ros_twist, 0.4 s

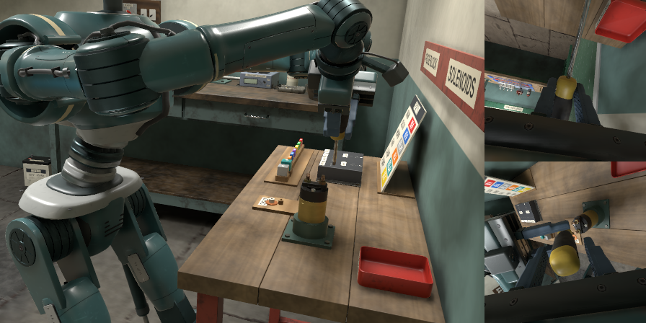R 505 11 278, -14 65 -75, 15 -73 -67, 55. L 504 39 246, 14 -69 -71, 98 21 -1, 27. Base. Camera 705 -766 428, -41 86 -30, 89 45 6

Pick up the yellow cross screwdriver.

right_twist: {linear: {x: 0.000, y: 0.001, z: -0.001}, angular: {x: 0.00, y: 0.00, z: 0.00}}
right_gripper: {position: 0.017}
left_twist: {linear: {x: 0.000, y: 0.000, z: 0.000}, angular: {x: 0.00, y: 0.00, z: 0.00}}
left_gripper: {position: 0.000}
cmd_vel: {linear: {x: 0.000, y: 0.000}, angular: {z: 0.000}}
